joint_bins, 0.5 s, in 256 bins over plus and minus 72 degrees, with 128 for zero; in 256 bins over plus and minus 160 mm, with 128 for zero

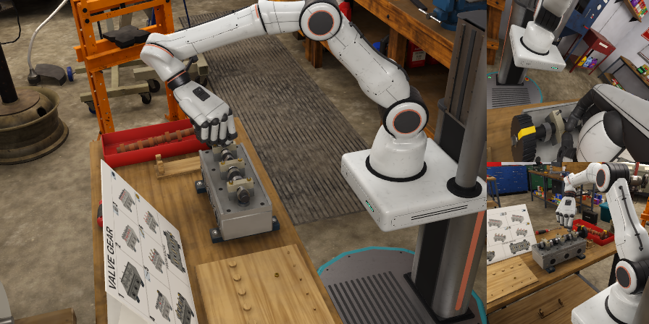R joints 16 34 73 -30 133 161, 564 -92 153, 0 0 -100, -68 73 0, 0, tips 25 54 155, 26 78 157, 9 64 90, -15 61 80, -32 60 72. Torso joints 472. Base. Camera 758 1172 958, -17 -81 -56, -97 24 -5

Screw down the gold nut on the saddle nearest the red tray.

110 127 129 75 142 48 4 128 121 129 127 135 129 128 128 128 128 128 128 127 128 129 128 128 128 128
